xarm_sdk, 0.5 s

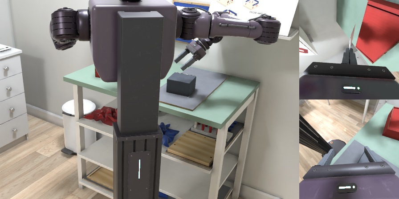R 297 -287 187, 1 74 -67, 100 -1 0, 95. L 646 -69 190, 82 5 -57, -55 32 -77, 0. Base. Camera -1194 231 730, 88 -22 -42, -23 -97 4
right.set_servo_cartesian([297.3, -287.0, 187.1, 180.0, -48.0, 89.5])
right.set_gripper_position(731)
left.set_servo_cartesian([646.0, -69.2, 190.0, -126.4, 16.8, -98.3])
left.set_gripper_position(1)
base.move(0.0, 0.0, 0.0)

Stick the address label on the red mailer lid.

right.set_servo_cartesian([297.2, -287.1, 187.1, 179.9, -47.9, 89.5])
left.set_servo_cartesian([646.1, -69.3, 190.0, -126.4, 16.8, -98.2])
left.set_gripper_position(0)
base.move(-0.1, -1.1, 0.6)
